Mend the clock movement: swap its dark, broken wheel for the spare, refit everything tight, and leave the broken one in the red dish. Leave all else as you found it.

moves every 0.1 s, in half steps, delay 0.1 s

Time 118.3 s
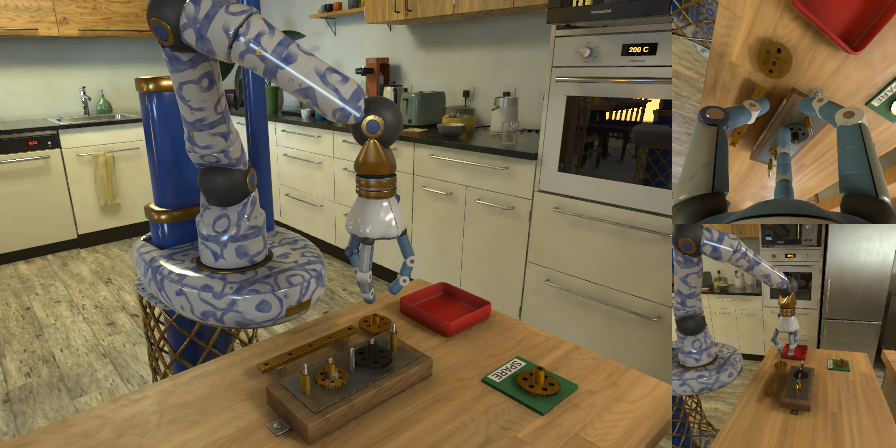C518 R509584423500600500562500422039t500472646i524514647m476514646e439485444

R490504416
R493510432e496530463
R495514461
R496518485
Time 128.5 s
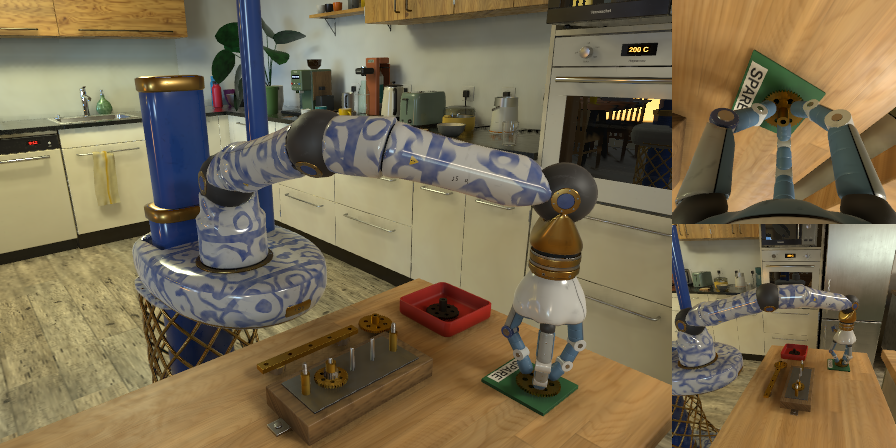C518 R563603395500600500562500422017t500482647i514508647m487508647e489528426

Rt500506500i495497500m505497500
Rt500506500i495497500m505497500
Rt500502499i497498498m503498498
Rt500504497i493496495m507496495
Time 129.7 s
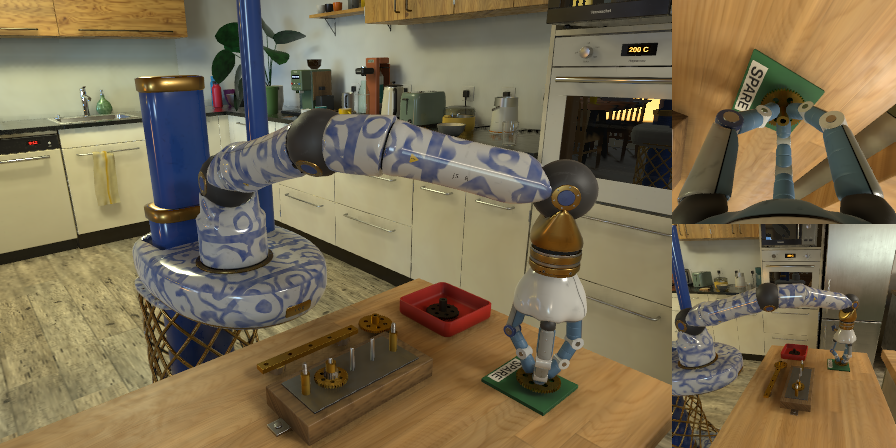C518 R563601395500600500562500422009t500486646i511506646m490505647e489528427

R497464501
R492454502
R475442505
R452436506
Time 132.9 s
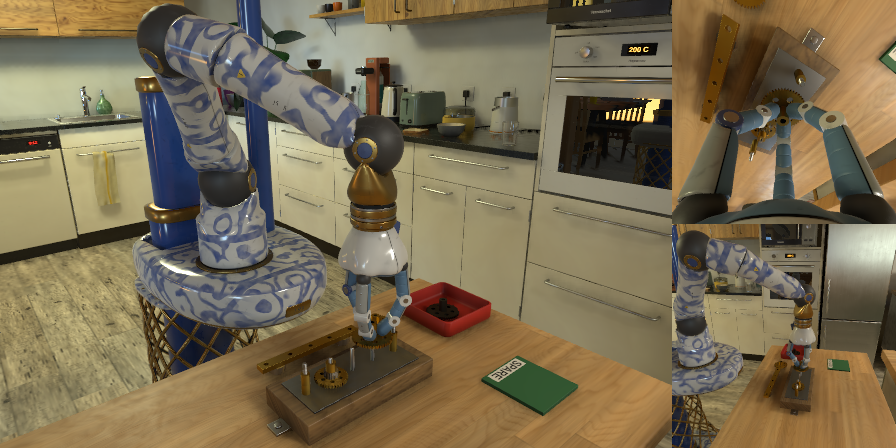C518 R506589402500600500562500422009t500486646i511506646m490505647e439493433

R500510500
R500508500
R500508500i491497496m509496495
R500510500
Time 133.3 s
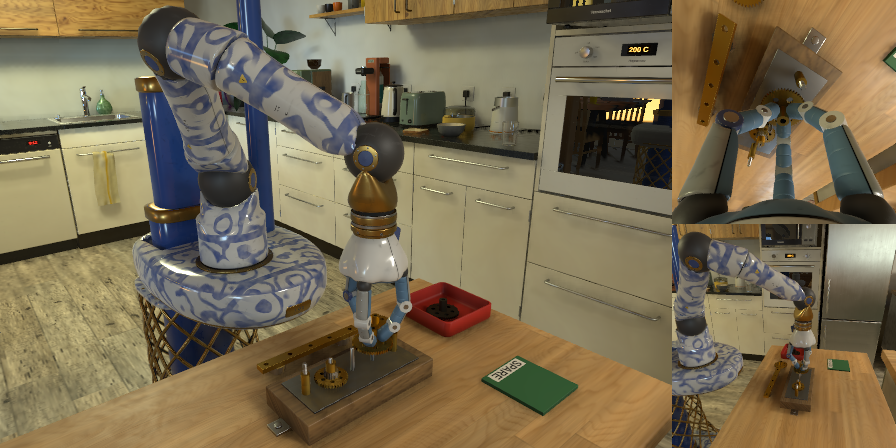C518 R506591402500600500562500422009t500486646i511506646m490505647e439493433

R500510500
R500510500
R500510500
R500510500
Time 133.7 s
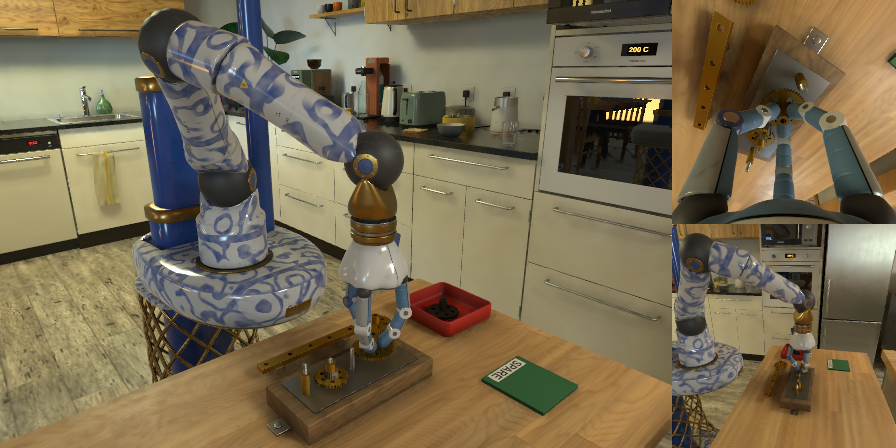C518 R506593402500600500562500422009t500486646i510506647m490505646e440494432

R500510500
R500510500
R500510500
R500506500
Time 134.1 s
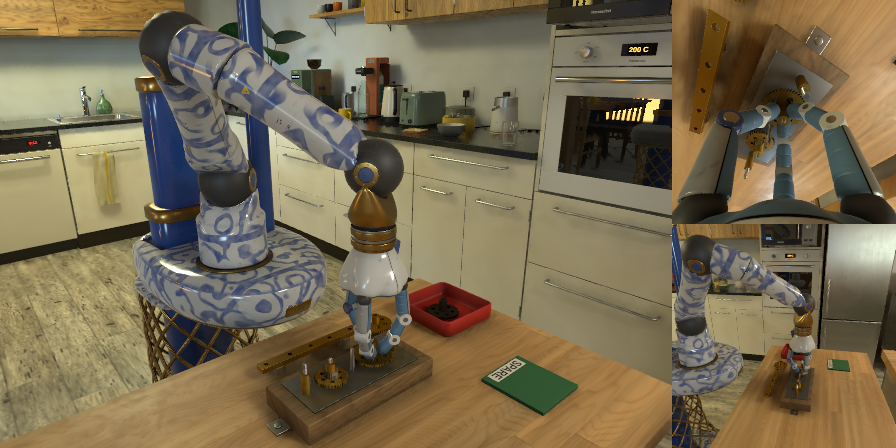C518 R506596402500600500562500422009t500486646i510506647m490505646e440495431

hold
hold
Rt500504499i493496497m507498497
Rt500501500i498499499m502499499
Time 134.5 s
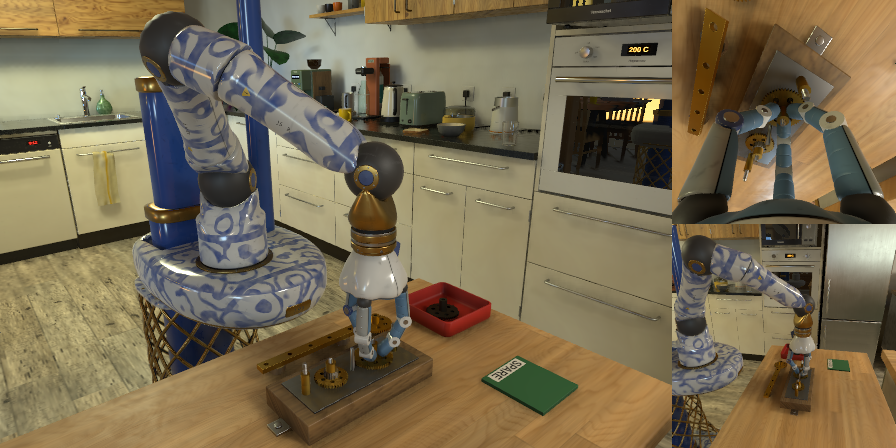C518 R506596402500600500562500422009t500486646i510506647m490505646e440495431

Rt500499500i501500500m499500500
Ri501501500m499500500
R500494500t500498500i501501500m499501500
R500490500t500498500i502502500m498501500
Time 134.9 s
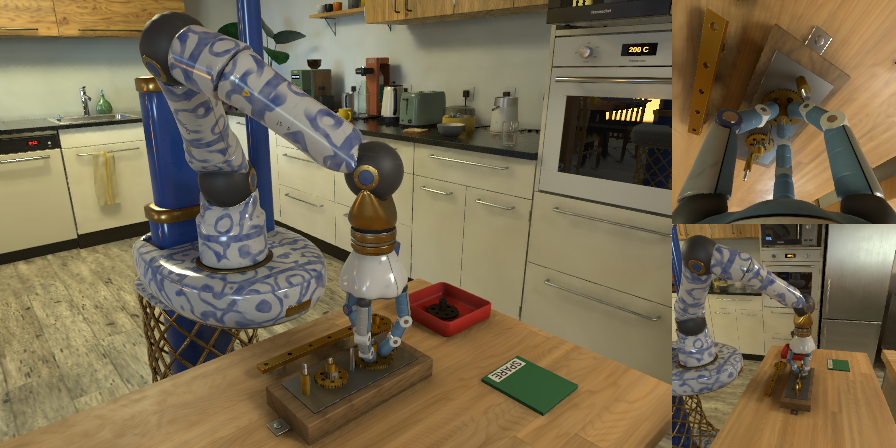C518 R506596402500600500562500422013t500484647i512507647m488506647e440495431

R499482502t500494500i506504500m494504500
R499476502t500489500i511506500m489507500e491494506
R500472500t500490500i511506500m489507500
R500468500t500494500
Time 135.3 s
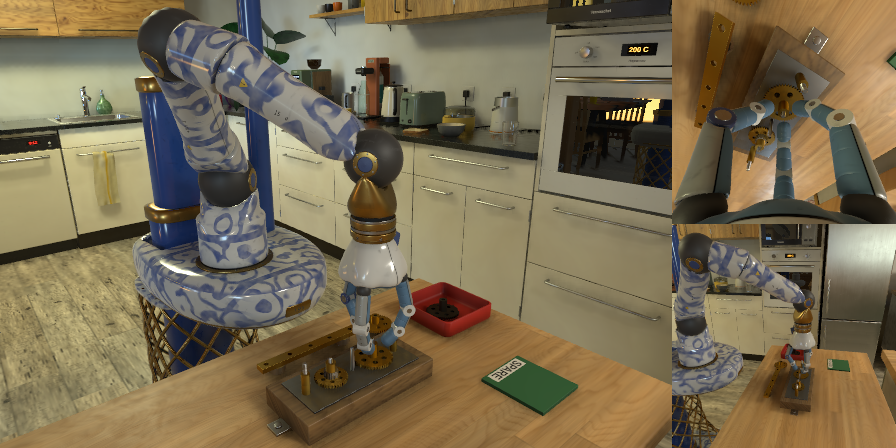C518 R506592402500600500562500422029t500476647i519511647m482511647e439494432

R503458514
R504456529
R509478562
R510506592e506472538
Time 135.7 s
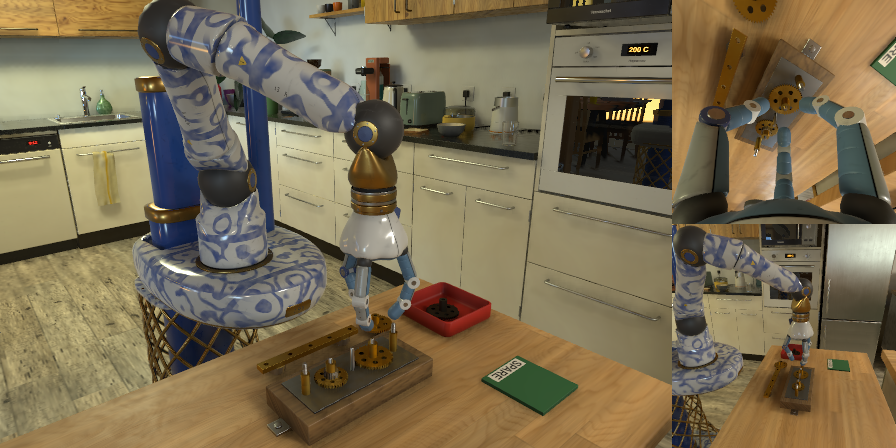C518 R507584407500600500562500422040t500472647i524514647m476514647e438490437

R513518606e510474536
R513524606e516478533
R512534593e523486523
R510544574500502500500e526496508
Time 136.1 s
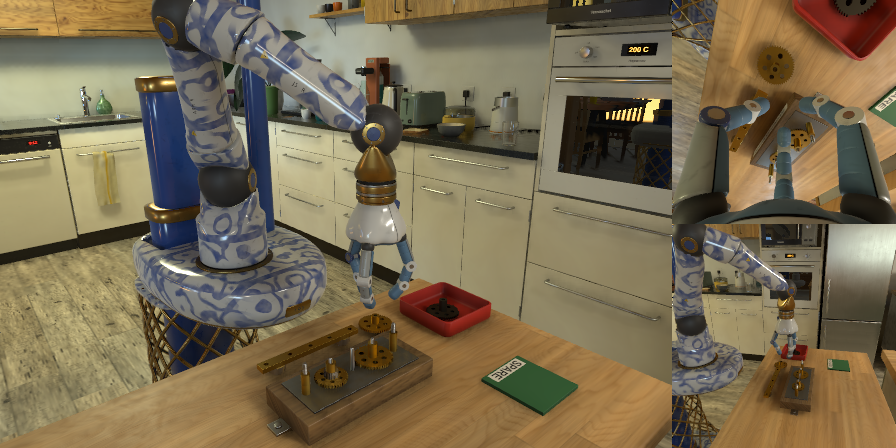C518 R510589432500600500562500422040t500472647i525514647m476514647e443483446

R505542542e523504494
R502534516
R501518503
hold
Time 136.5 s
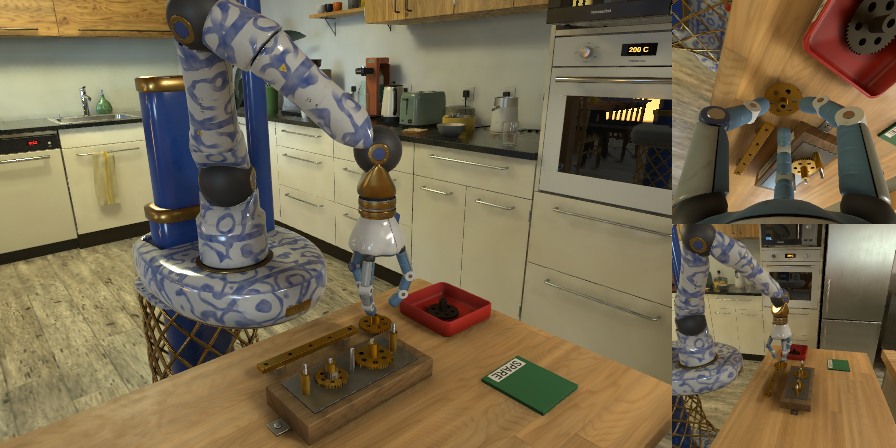C518 R510596437500600499561500421040t500472647i525514647m476514647e446484445

hold
hold
R498512499t500503500i497498500m503498500
R498526499500498500500t500505500i495497500m505497500
R498528499t500505500
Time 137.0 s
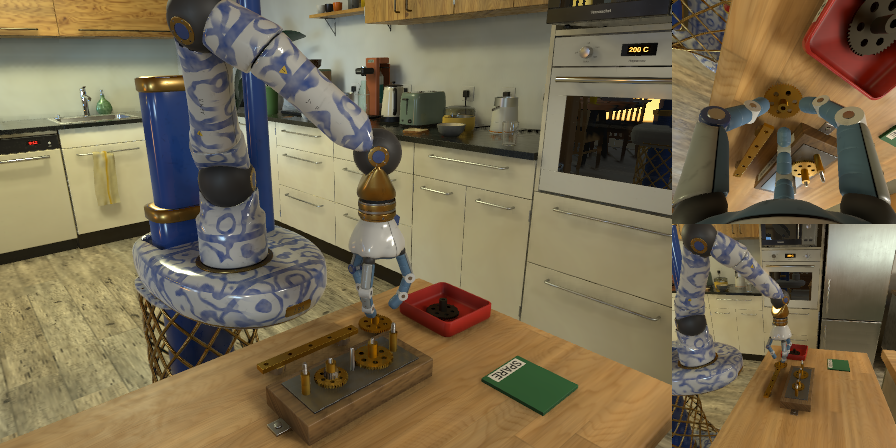C518 R510598437500600500561500421039t500473647i524514647m476514647e447484444

R498522499t500505500i495497500m505497500
R499512502t500505500i495497500m505497500
Rt500505500i495497500m505497500
Rt500505500i495497500m505497500
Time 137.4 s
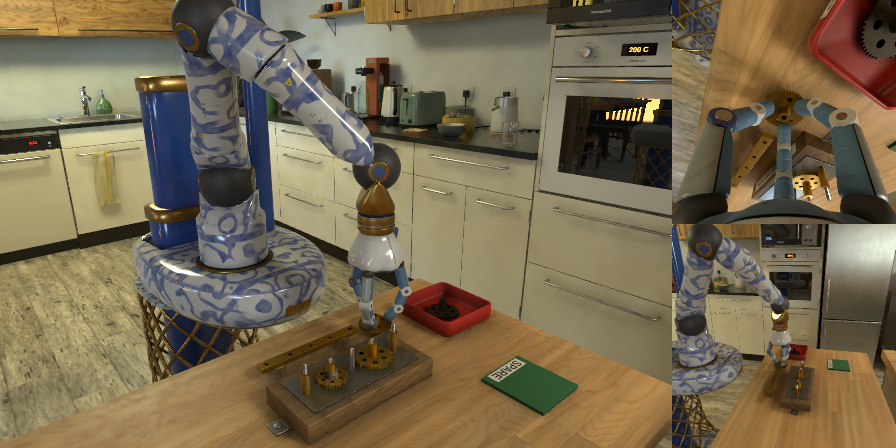C518 R510603437500600500562500422024t500480647i518510647m483510647e449486442

Rt500505500i495497500m505497500
Rt500505500i495497499m505497499
Rt500505500i494497499m505497499
Rt500505500i495497500m505497500
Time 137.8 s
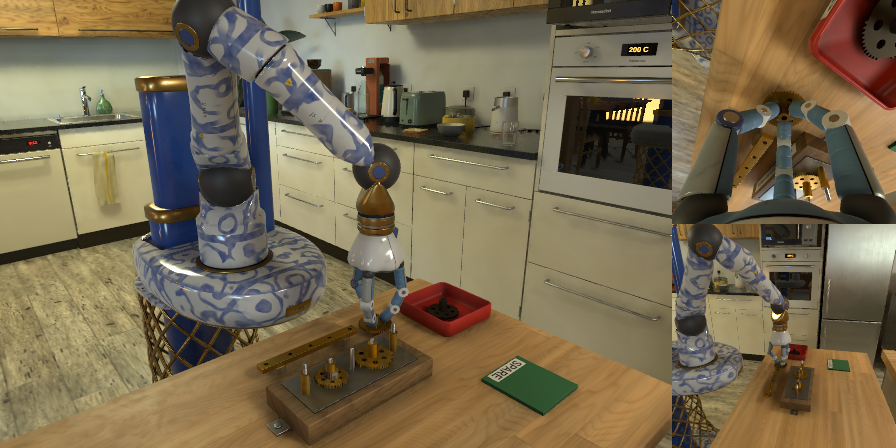C518 R510603437500600500562500422013t500486647i513507647m487507647e449486442

Rt500502499i498498499m503498499
Rt500504497i494496496m508496495
Rt500506496i491495494m510494493
Rt500505497i494497496m506496496
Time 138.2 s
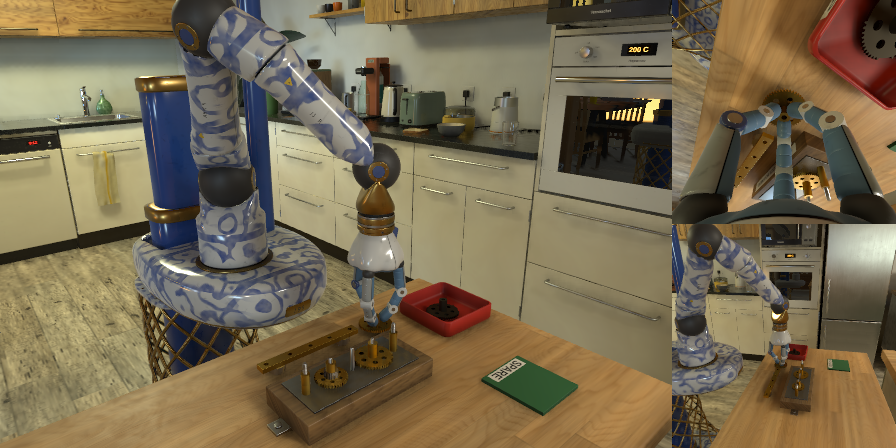C518 R510603437500600500562500422010t500487647i511506647m489507647e449486442

R500494500t500504498i494498497
R500488500
R500482500
R500474500
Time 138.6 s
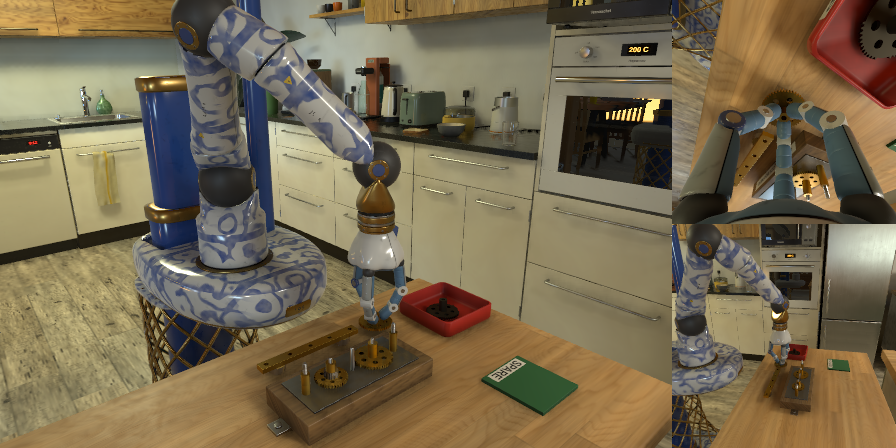C518 R510602437500600500562500422009t500487646i511506646m489506647e448486443

R499460497
R498446492t500505498i493497497m507496496
R492432473t500506497i492497496m508495495e463488518
R485426451m509495495e458494512
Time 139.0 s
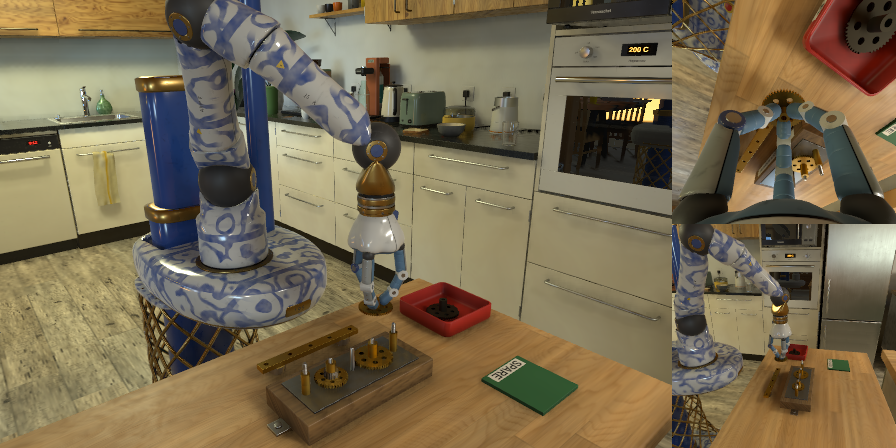C518 R510593436500600499562499422009t500487646i511506646m489506647e445482447

R479444425503500499500
R474468407i492496496
R472486396
R470496395
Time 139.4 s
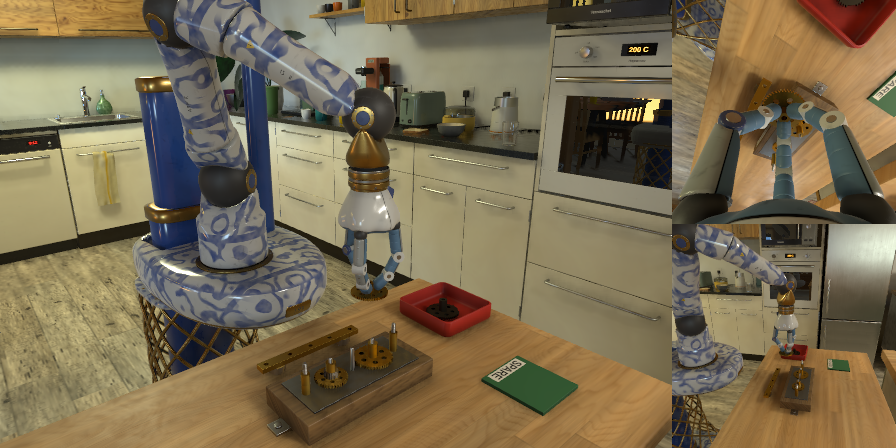C518 R506581421501600501562500422009t500488646i511506646m489506646e436483446

R473502402
R476508414e490532457
R485518444e494526467
R492524476e500516483
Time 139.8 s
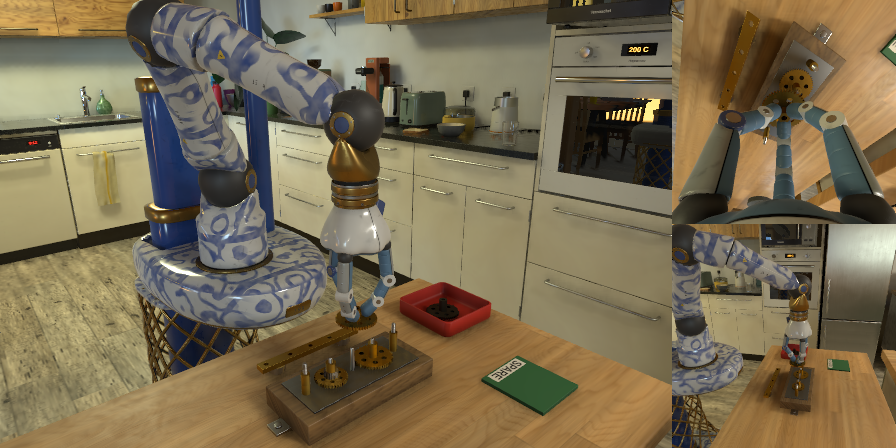C518 R500581400500600501562501422009t500488646i511506646m489506646e433490437

R499516494e502506494
hold
hold
hold
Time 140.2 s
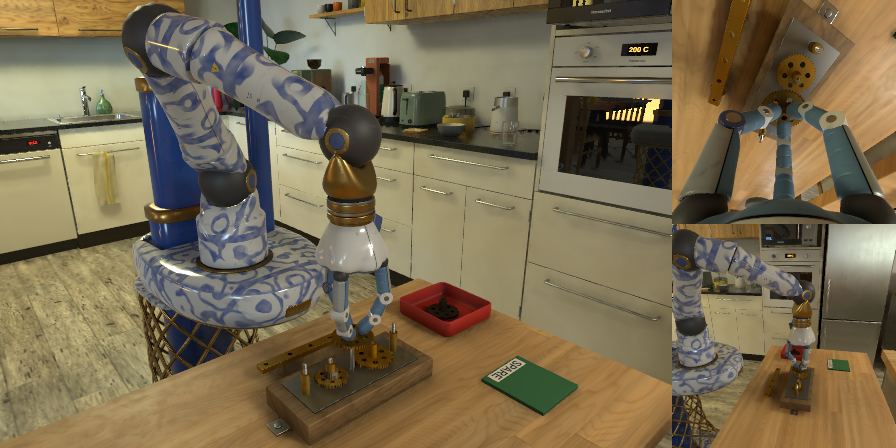C518 R499585397500600500562500422009t500488646i511506646m489506646e433492434

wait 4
R499500502
R499502502
R500502500
R500504500
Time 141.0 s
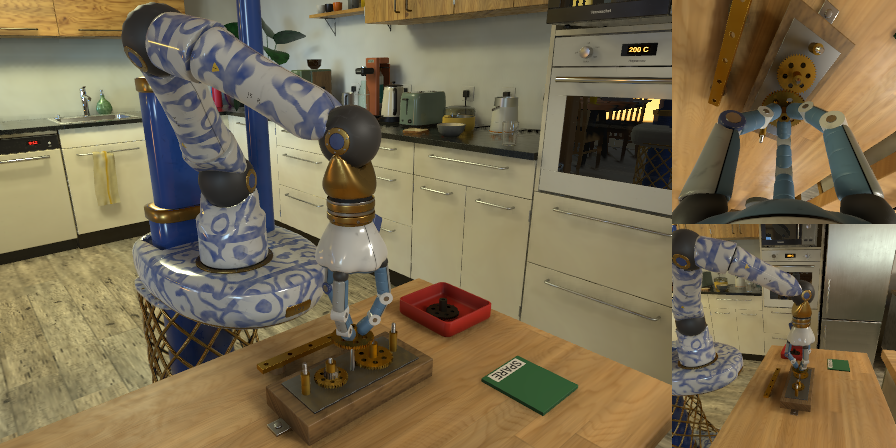C518 R499585397500600500562500422009t500488646i511506646m489506646e433492434

R500508500
R500510500
R500510500
R499510502
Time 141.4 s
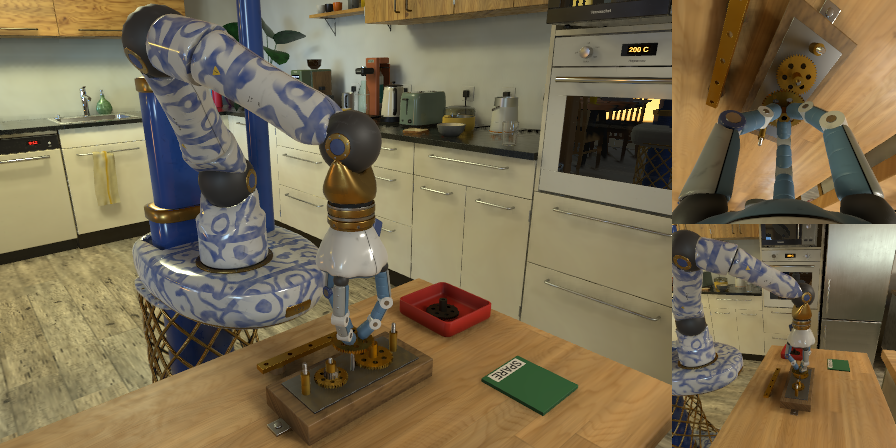C518 R499587397500600500562500422009t500488646i511506646m489506646e434493434

R500510500i491497496
R500508500
R500508500
R500510500
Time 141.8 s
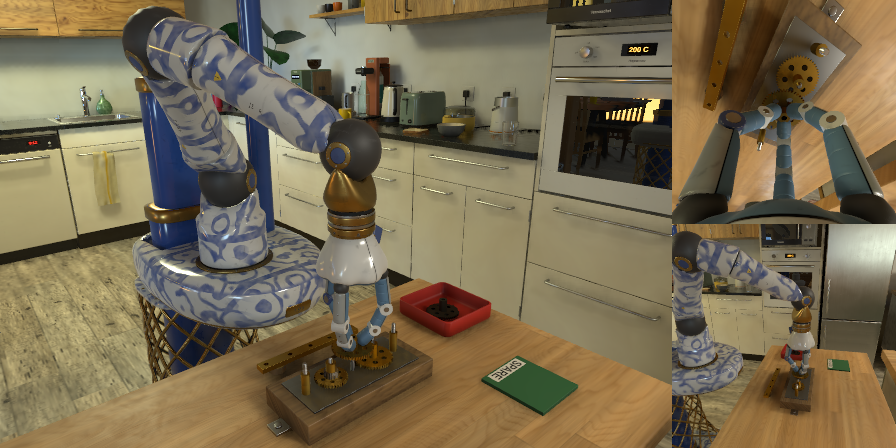C518 R499589397500600500562500422009t500488646i510506646m489506646e434493433

R500510500
R500510500
R500510500
R500510500
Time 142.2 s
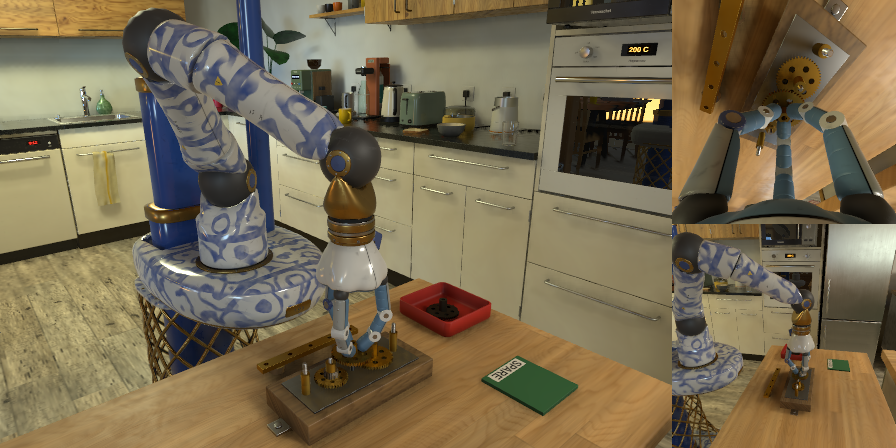C518 R499592397500600500562500422009t500488646i510506646m489506646e434494432

R500510500
R500508500
R500508500
R500508500
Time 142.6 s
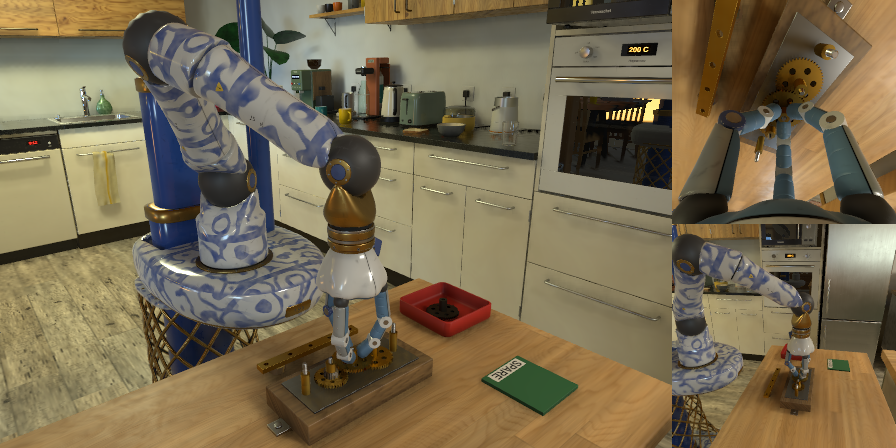C518 R499594397500600500562500422009t500488646i510506646m489506646e435495431

hold
hold
Rt500504498i494498497m507497497
Rt500501499i498499499m502499499
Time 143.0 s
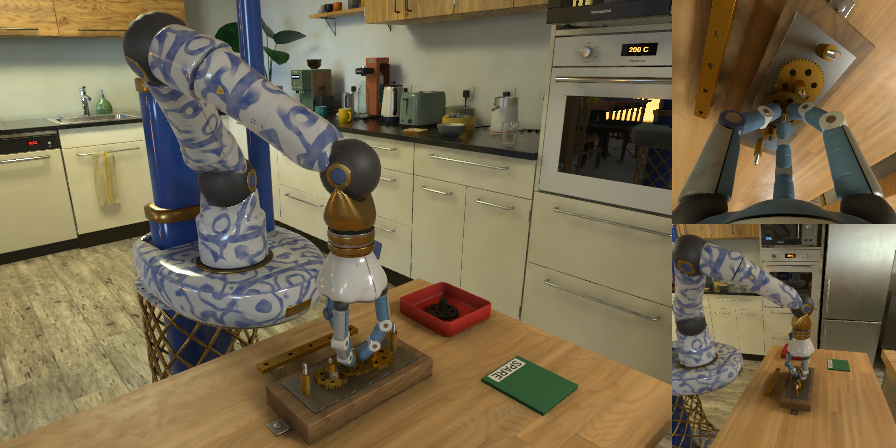C518 R499595397500600500562500422010t500487646i511506647m488506647e435495431

Rt500499500i501500500m499500500
R500498500t500499500i501501500m499501500
R500492500t500498500i502501500m499501500
R500484500t500498500i502502500m498501500
R500474500t500494500i505503500m495503500
R498468503t500489500i510506500m491506500e490490510
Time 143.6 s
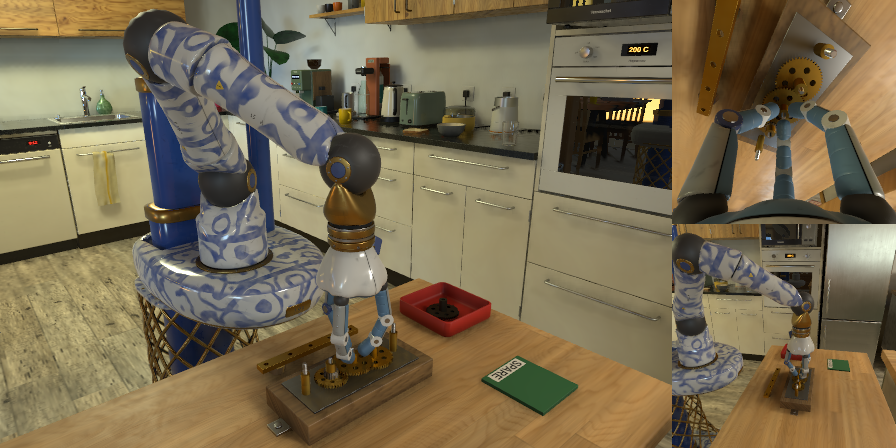C518 R499592397500600500562500422015t500484646i513508647m486507647e435494432

R489466517t500485500i514508500m487508500e484484520
R473472532t500483500i516509500m485509500
R456492557t500484500i515509500m485509500
R445516574
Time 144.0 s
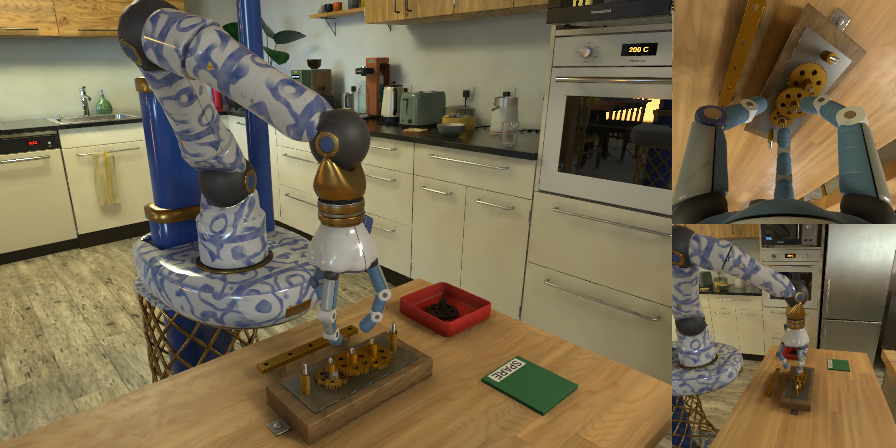C518 R494586404500600500562500422053t500464646i530517647m470517647e430488440

R448538569e477476540
R461552551e487492515
R478550529e498504496
R492534512e503508488
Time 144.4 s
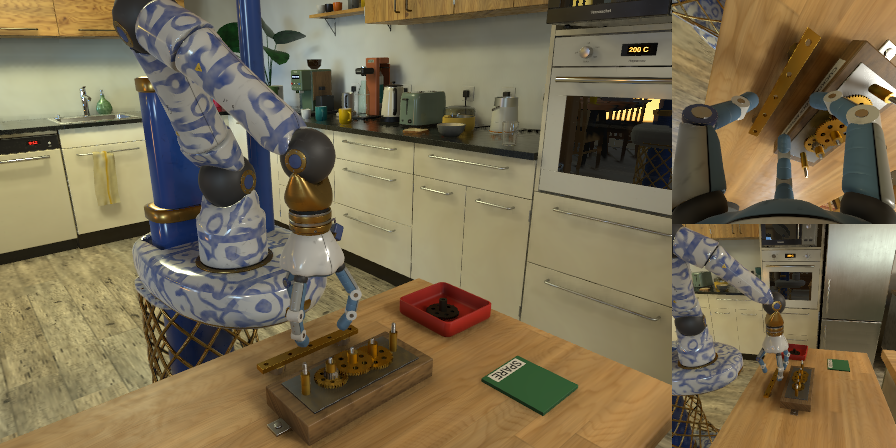C518 R485595415500600500562500422066t500459646i535521647m465521647e427484446

R499516502e503506488
Re502504494
hold
R500500500
R500502500t500502500i498498500m503498500
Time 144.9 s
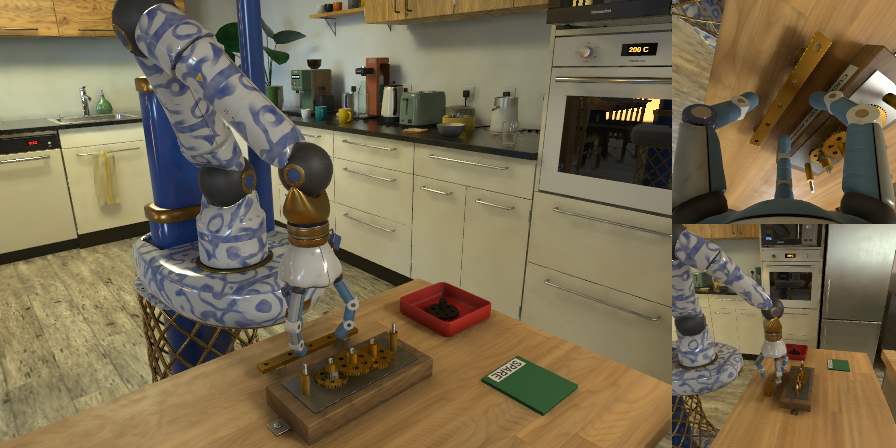C518 R485598416500600501562500422066t500459646i535521647m464521647e427485444

R499514497499502502500t500508500i493495500m507496500
R499526497499504502500t500512500i490494500m511494500
R498528499t500512500i489494500m511494500
R497524501t500512500i489494500m511494500
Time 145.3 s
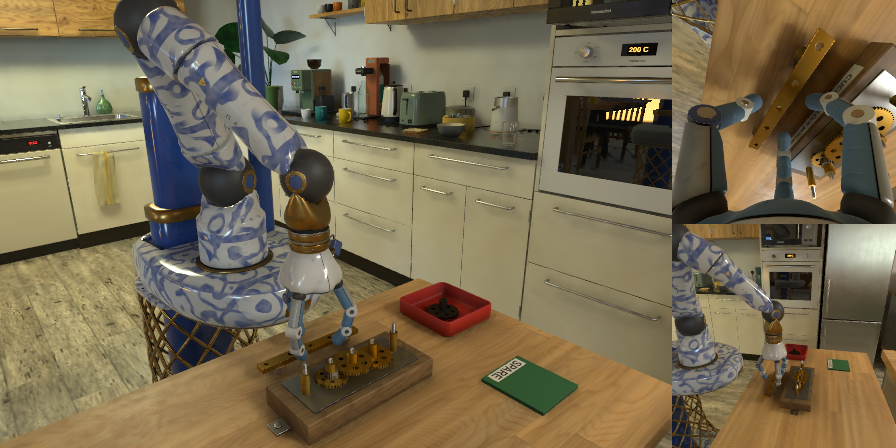C518 R484602415500600500561500421049t500468646i528516647m472517647e429487442

R499514502t500512500i489494500m511493500
Rt500512500i489494500m511494500
Rt500502499i496498498m504497498
Rt500503497i495497496m505496496
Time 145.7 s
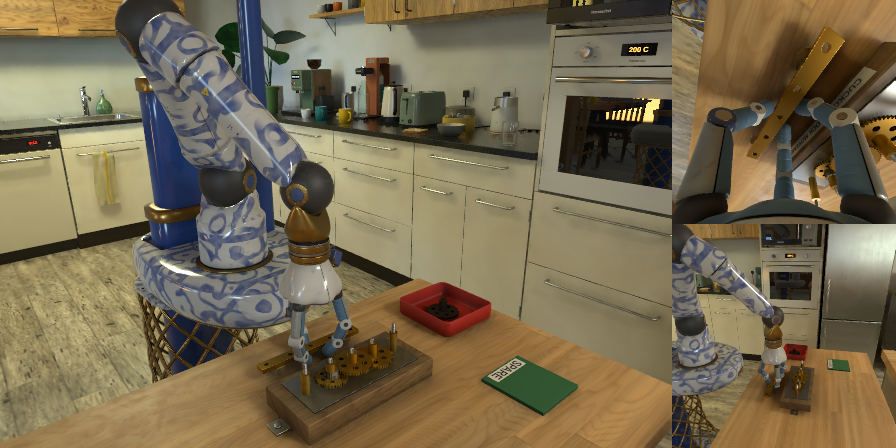C518 R484605415500600500561500421025t500479647i518511647m482511647e429488441

Rt500504497i495496496m505495496
Rt500508497i495495498m505495497
Ri497496499
Ri498496499
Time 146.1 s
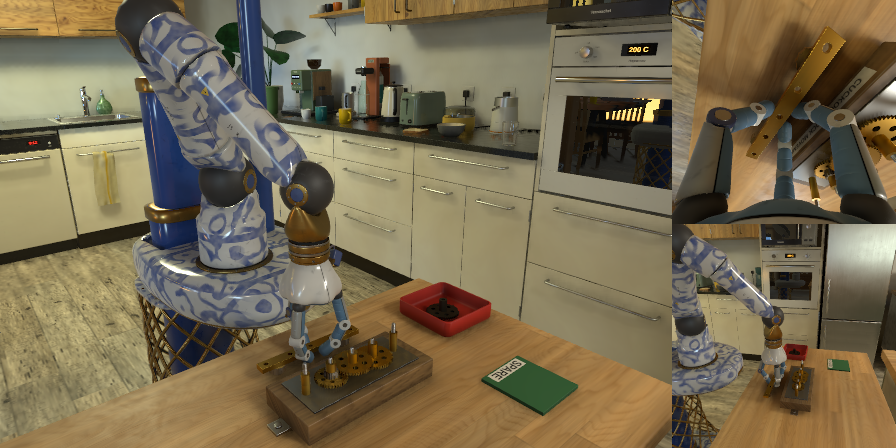C518 R484605415500600500561500421020t500479646i514509645m486509645e429488441

Rm503495499
Ri498495499m502495499
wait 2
R500494500
R501488498
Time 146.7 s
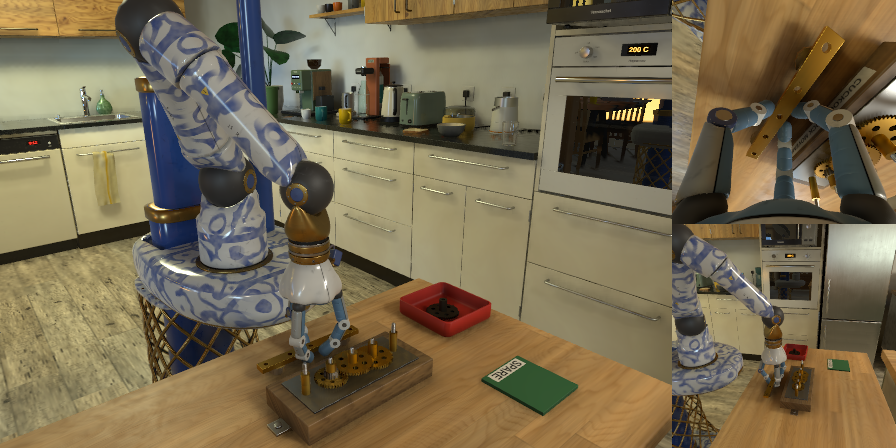C518 R484604415500600500561500421020t500479646i514509646m486509646e429487441

R500482500i499495498m502494498
R500474500e489494512
R500462500
R503452495
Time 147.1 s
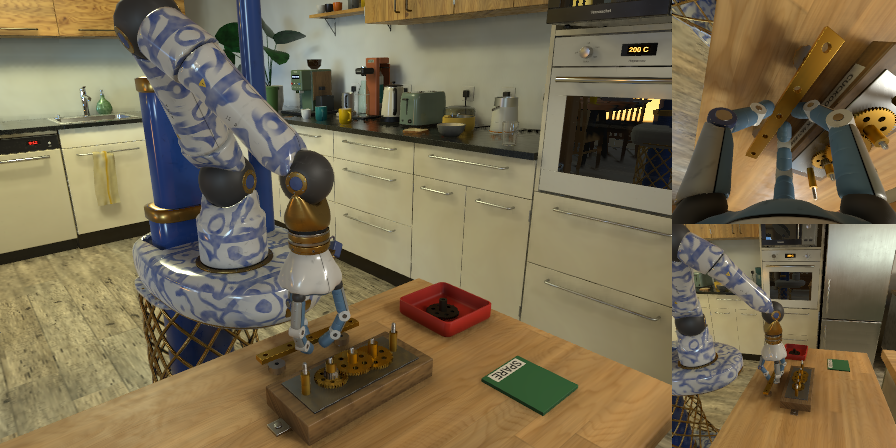C518 R484600415500600500561500420020t500479646i514509645m486509646e428486443

R514438483i500495499m501495499
R525432466500498500500
R542448446e510516471
R555472433
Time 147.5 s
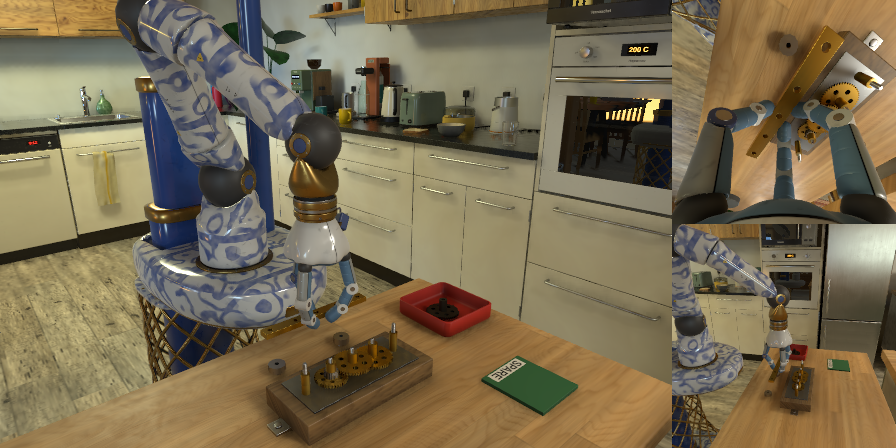C518 R490586408500600500561500421021t500479647i515509645m485509646e428485444

R555492431
R547502442
R529512464
R510520485
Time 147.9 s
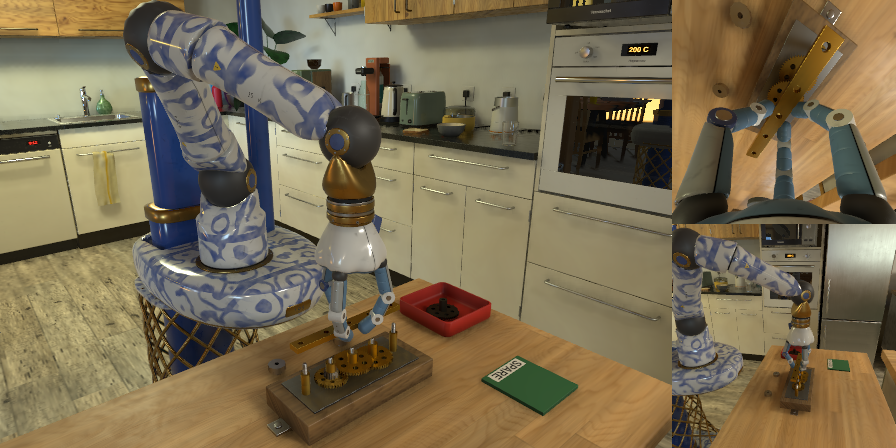C518 R500585396499600500562501421021t500479646i515509645m485509646e434491435

R501514498
hold
R500498500
hold
hold
